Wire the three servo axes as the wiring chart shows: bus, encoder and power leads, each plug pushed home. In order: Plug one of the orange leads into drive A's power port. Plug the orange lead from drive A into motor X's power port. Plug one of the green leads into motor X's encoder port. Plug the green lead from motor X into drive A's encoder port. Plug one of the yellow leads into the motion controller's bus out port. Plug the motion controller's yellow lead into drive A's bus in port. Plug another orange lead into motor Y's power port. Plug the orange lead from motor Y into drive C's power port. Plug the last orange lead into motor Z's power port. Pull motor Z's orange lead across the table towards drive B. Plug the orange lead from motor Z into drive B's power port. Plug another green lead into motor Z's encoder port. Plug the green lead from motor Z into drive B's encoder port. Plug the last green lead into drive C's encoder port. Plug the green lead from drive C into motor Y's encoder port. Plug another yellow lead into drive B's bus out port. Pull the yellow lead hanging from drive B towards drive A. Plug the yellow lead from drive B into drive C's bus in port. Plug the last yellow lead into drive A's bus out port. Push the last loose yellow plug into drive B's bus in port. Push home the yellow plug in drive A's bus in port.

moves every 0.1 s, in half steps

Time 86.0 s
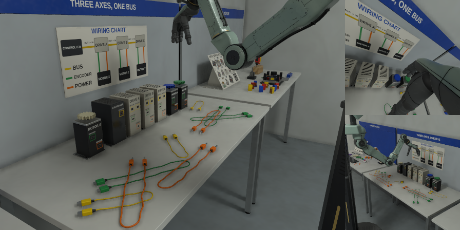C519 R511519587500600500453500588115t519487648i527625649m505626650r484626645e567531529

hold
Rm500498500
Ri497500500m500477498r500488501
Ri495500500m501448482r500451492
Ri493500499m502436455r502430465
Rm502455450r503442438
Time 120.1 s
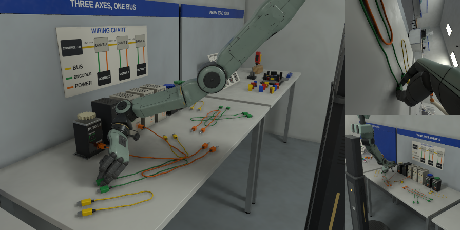C519 R441624453441573466550500413005t520539648i521574650m508553585r487549575e534545490

Rm500500496r500500497
Rm500500496r500501497
Rm500500496r500501497
hold
Rm500500497r500501497
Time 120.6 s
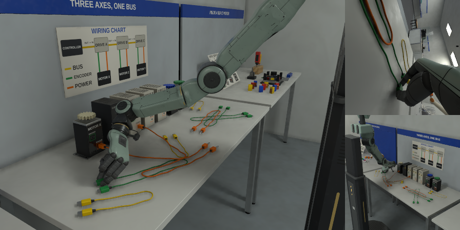C519 R441624453441573466550500413005t520539648i521574650m508553579r487550570e534545490

hold
Rm500501497r500501498
R501496503499502502500
R501484503
R503472503500506506500t501511497i502488496r500501499
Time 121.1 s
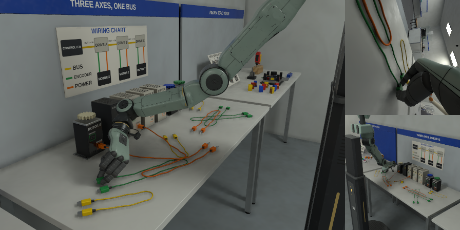C519 R441621453439572467548500412005t520539648i521573650m508554576r487551568e537547490

R505466508500514511500t501506499i501493498
R511468510500518513500t501508498i501490497
R513468517498522516500t502511497i502489497
R512470526498528516500t502513496i502487496
R514472531500534517500t502515495i502485495
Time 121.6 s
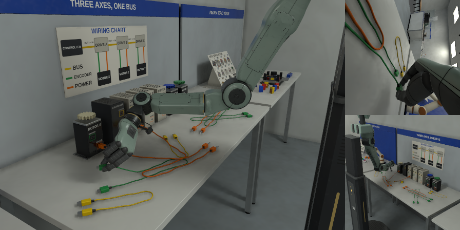C519 R443613459425564482528505404006t520539648i521573650m508554576r486552567e557559489

R513474547501548515500t502517495i503483494
R509474567500560513500
R500474575499562504500
R490476575495558496500
R479480569493552491500
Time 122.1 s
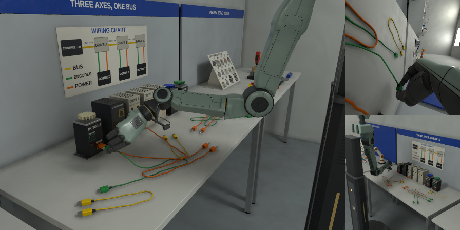C519 R443606479425562522475504403005t520539648i522573650m508554576r486552567e576565487

R474482561490544488500
R469482550490536488500
R466486541490528488500
R462490533493520489500
R463496527495514492500
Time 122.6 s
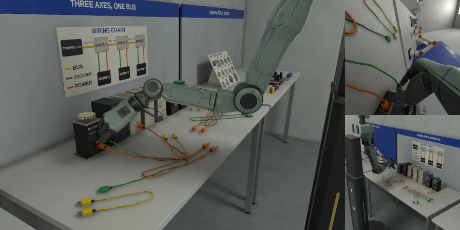C519 R435603492441573535450500413006t520539648i522573650m508554576r486552567e567563489

R470504519
R478506513498504499500t502515496i501485496
R488504509500502500500t502514496i501486496
Rt502512496i502487496
Rt502507499i501492498
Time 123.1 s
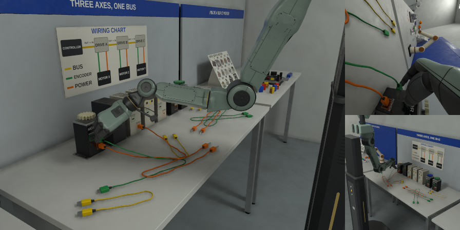C519 R431604495443574535448500415006t520539648i521573650m508554575r486552567e561561490

Ri501493498
Rt501507498
R497498503497500501500
R490498509495500502500
R488498510496498501500
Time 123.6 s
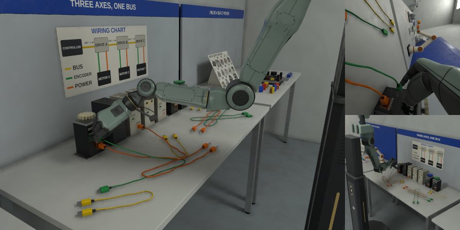C519 R430604496442574534448498415007t521538648i521574650m508554575r486552567e561560491

R486500510496498501500
R488500509
R492500505
R496498505
hold
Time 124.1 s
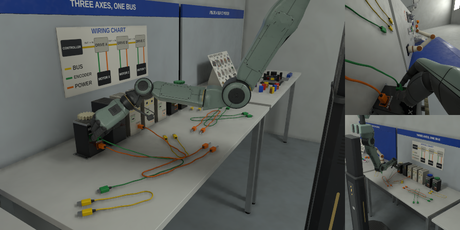C519 R427604498441575532449496414007t521538648i521574650m508554575r486552567e558559492

R497498501
R495498496
R497502497
R500506500
R501502503
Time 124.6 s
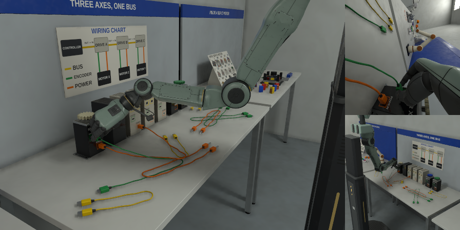C519 R427604497441574532449496414007t521538648i521574650m508554575r486552567e557559492

R501500504
R499498504
R497498503
Rt500508498i501492498
R497500503t500510498i502490497
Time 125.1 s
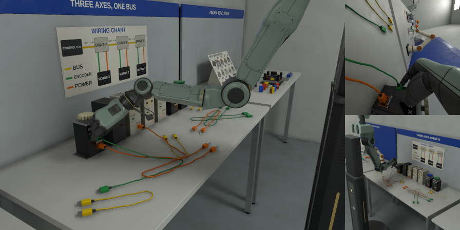C519 R427604498441575532449496414006t521538648i521574650m508554575r486552567e557559492

Rt500512497i502488496
Rt500513496i502486495
Rt500517495i502484495
Rt502526491i504475491m500500501r500500501
R496500505t502528489i505472489
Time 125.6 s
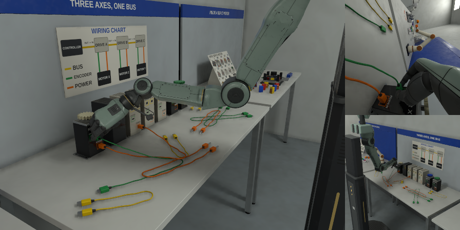C519 R426604498441575532449496414005t521540648i521573650m508554576r486552567e557559492

R493500506500498500500t502529489i505471488
R491502507500496500500
R488502509503496497500t502528489i503470487m500500499
R486502508508496496500
R484502509499496502500
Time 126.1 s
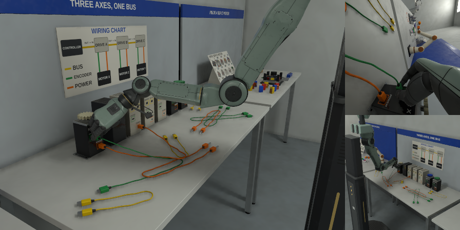C519 R426604498441575531452499412004t521540648i521573650m508554575r486552568e555557493

R482502515489496507500
R483500517494498504500
R480500514507500498500
R479502511510502497500
hold
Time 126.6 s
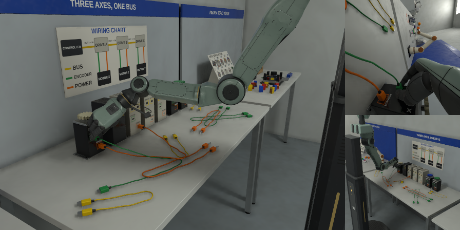C519 R424604499441575530453499412004t522540648i521573650m508554575r486552568e553556494

R485500512502502501500
hold
hold
R493500508501504504500t500524491i504474490
R499500504499508504500t500510497i502489497
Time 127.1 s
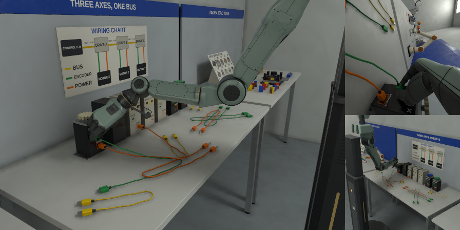C519 R425604499441575531452499412004t522540648i521573650m508554575r486552568e553557494

R502498501497508503500t501500500i501500500
R504498499497506503500t501499500i500500499
R504500499t501499500i500500499
hold
R501498496t500498500i499500500
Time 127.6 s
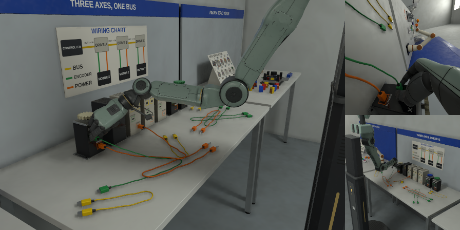C519 R425604499441575532449496414008t522539648i521577650m508554575r486552568e556558493

Rt499494500i499504500m500500502r500499502
Rt498492500i499506500m500499506r500498506
Ri499504500m500499509r500499506
Rm500500506r500499507
R508496501t499499501m500500503r500499506
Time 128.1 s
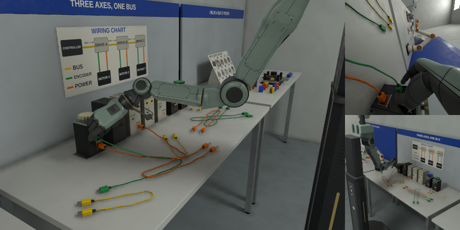C519 R426604498441575532449496414018t521530648i520582650m508553584r487550576e556558493

R522488499m500500503r500498505
R536484490500494500500
R545480476500488500500m500500503
R550484457503478499500m499500503
R551492436503466499500
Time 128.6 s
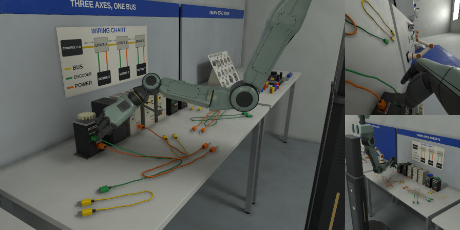C519 R437599491438574525460497408018t520530649i520582650m508552588r487548580e564562491

R547502419500456500500m500500502
R543512405500448500500
R535518398502444501500
R530524396502442501500
R523526402500444500500
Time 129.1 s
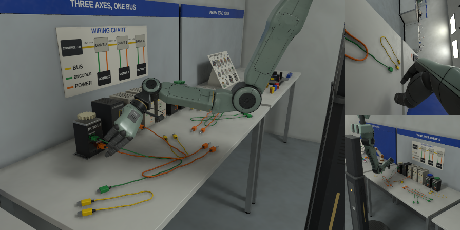C519 R447603463432573493509499400018t520530649i520582650m508552589r487548580e565562488

R520528409500446500500
R517526419500452500500
R513526428500460500500
R511526442500468500500
R509524452500472500500
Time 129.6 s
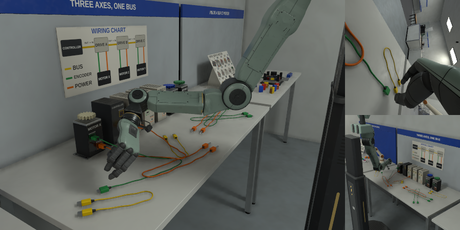C519 R451611442439573469546500411018t520530649i520582650m508552589r487548580e555558485

R507524469501480498500
R504524482499490497500
R503516492498496499500
hold
hold
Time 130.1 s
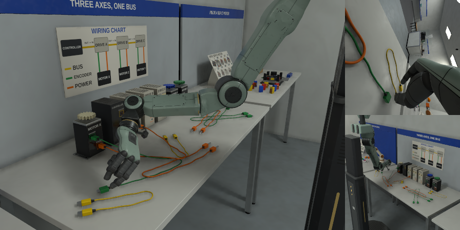C519 R452615438442573464553500415018t520530649i520582650m508552589r487548580e551556484

R491500507
R480504514
R475516516
R477526515
R486530510
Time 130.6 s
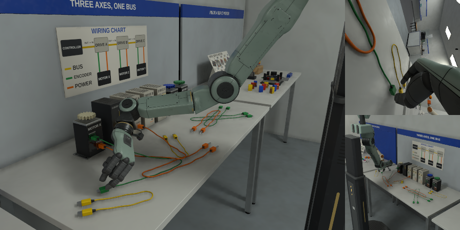C519 R447619442442573464553499415018t520530649i520582650m508552589r487548580e544552485

R493530506502500501500
R499524504
R500516500
R500508500
hold
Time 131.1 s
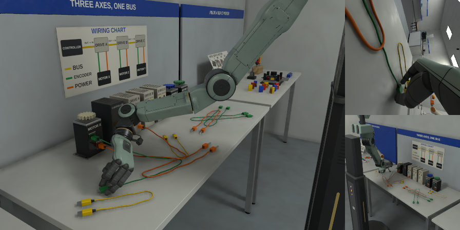C519 R446624442442573464553500415018t519530649i520582650m508552589r487548580e541550485

hold
Rt500503500i500497500
Rt500506500i501494500
Rt500506500i501494500
Rt500506500i501493500
Rt500505500i501493500
Rt500505500i501493500
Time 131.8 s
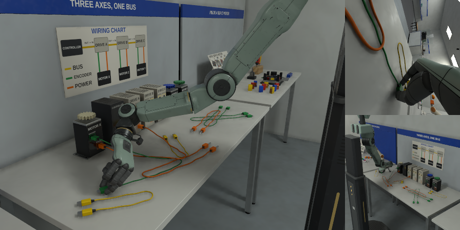C519 R447624442442573464553500415007t520538649i521576651m508552589r487548580e541550485

Rt500502499i501496499
Rt501508497i502490497m500500499r500500499
Rt501515495i502484494m500500496r500500496
Rt502519494i503481493
Rm500500496r500500496
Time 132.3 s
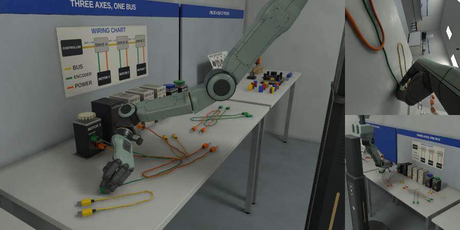C519 R447624442442573464553500415005t519539649i521574650m508552586r487548576e541550486

Rm500500496r500500497
Rm500500496r500500497
Rm500500496r500501497
hold
Rm500500496r500501497
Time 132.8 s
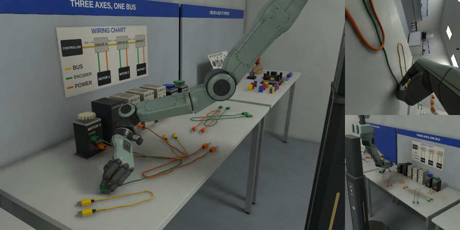C519 R447624442442573464553500415005t519539648i521573650m508553580r487549572e541550486

hold
Rm500501497r500501497
R500500500
R501488503
R502474507500502500500t502515495i503484495m500501499r500502499
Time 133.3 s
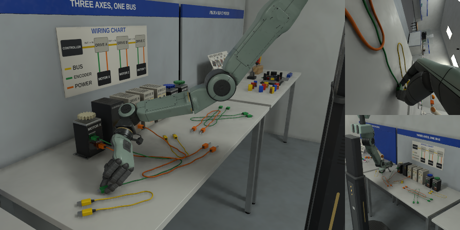C519 R447623442442573464553500415005t519539649i521573650m508554576r486550568e542551486

R505458517500506500500t502510497i502490497
R507446526500508500500t501508498i501492498
R511438540500512500500t502509498i501491498
R513432552500518500500t501512497i501488497
R518430568500522500500t502514496i502486495
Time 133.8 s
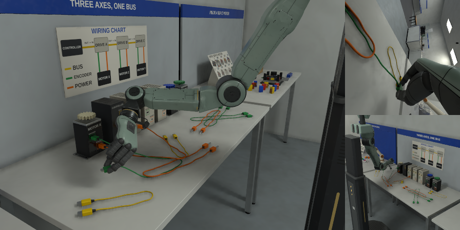C519 R449610450439573470545500411006t520539649i521574651m508554576r486552567e553557488

R520430580500524500500t502516495i503483494
R523432589498528499500t502518494i503481493
R524440596498532499500i503482494
R526452603500534500500
R527460608502534501500
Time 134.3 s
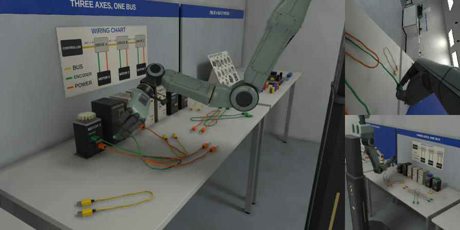C519 R456590478433573488517500401005t520539648i521573650m508554576r486552567e566562493

R525470611500536500500
R525482613500536500500
R524494615502536501500
R521504616502538501500
R520518614500538500500
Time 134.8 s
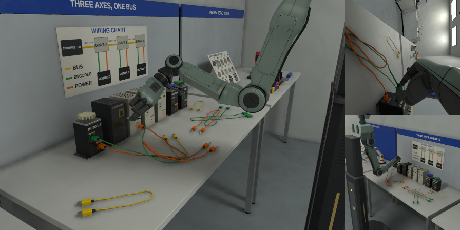C519 R463586510433573511483500402005t520539648i521573650m508554576r486552567e576565497

R519526611500536500500
R513534603503532499500
R508540595503528499500
R503542580502524501500
R499540568502520501500
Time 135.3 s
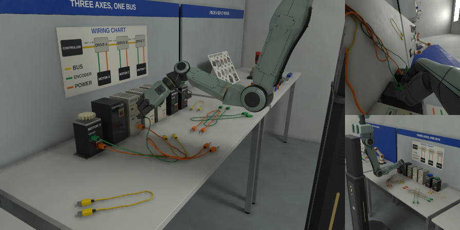C519 R466596538439573529456499410005t520539648i521573650m508554576r486552567e579565500

R493536553503514499500
R489532541503510499500
R485526529500508500500
R487516519500504500500
R493508508t502516495i502483494
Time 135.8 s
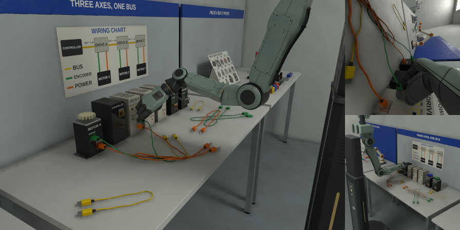C519 R464604548442574535448500414005t520539648i521573650m508554576r486552567e576564503

Rt502511497i502489497
R500500500t501508498i501492498
hold
Rt501508498
R494500504497500501500
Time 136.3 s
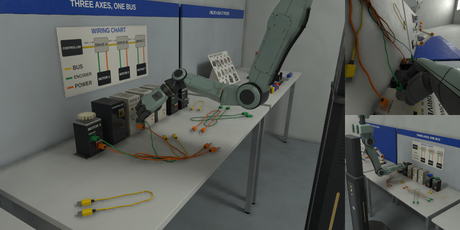C519 R463604549442574535448500414006t520539649i521574650m508554576r486552567e576564503

R490500509495500502500
R488500510
R488500510497500501500
R488500509
R492500505
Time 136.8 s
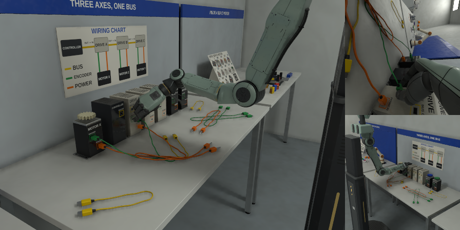C519 R460604551441574533448497414006t520539649i521574650m508554576r486552567e573562506

R495498502
R499498504
R497498501
R496500499
R496502499t501510498i502489497
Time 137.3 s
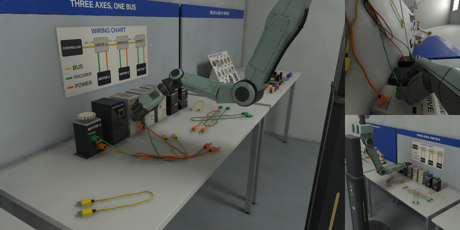C519 R459604551441574533448497414006t521539649i521574650m508554576r486552567e572562507

R497506501t500512497i502487496
R499504502t500514496i502486496
R501500504t500516495i502484495
R498498506t501517494i503482494
R494498504t501518494
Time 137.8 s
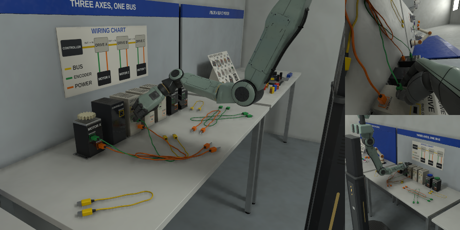C519 R459604552441574533448497414005t520540648i521574650m508554576r486552567e572562507

Ri503481494
Rt501517495
hold
hold
R496500505t501520493i504478492
R493500506500498500500t502528490i506471488
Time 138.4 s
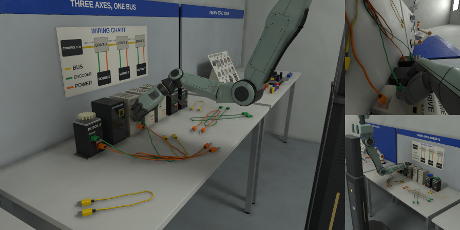C519 R459604552441574532449497414005t521540648i521574650m508554576r486552567e572562507

R492500510t502529489i505470487
R490500511500496500500i506470487
R487500512505496498500
R485502512508496496500
R484500515497496503500
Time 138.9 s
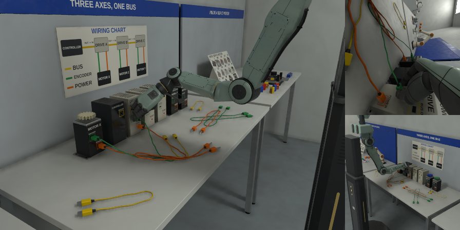C519 R458604553441574531452499412005t521540648i521573650m508554576r486552567e569561509

R483500517488498509500
R484500515497500503500
R483500513510500497500
R483500511510500497500
hold
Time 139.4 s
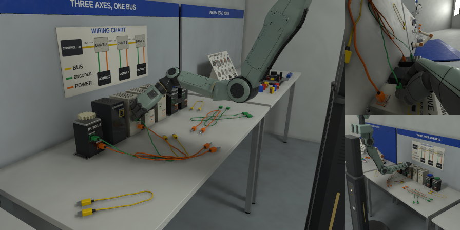C519 R457604553441575530454499411005t523540648i521573650m508554576r486552567e568560511

R484502513502502501500
hold
R485500512t500522492i504477491
R490500509501504503500t500508498i501492498
R498500506499508504500t500499500i500501500
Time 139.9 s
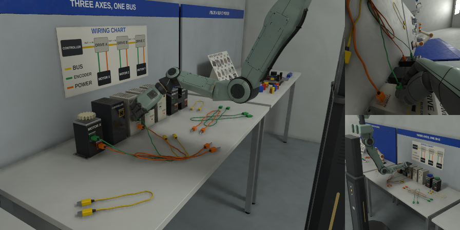C519 R457604553441574531452499412005t523540648i521575650m508554576r486552567e568560510

R502500501497508503500
R505500498497506503500t500499500
Rt500499500i500499500
Rt500497500i500501500
Rt499493500i499505499m500498503r500498503
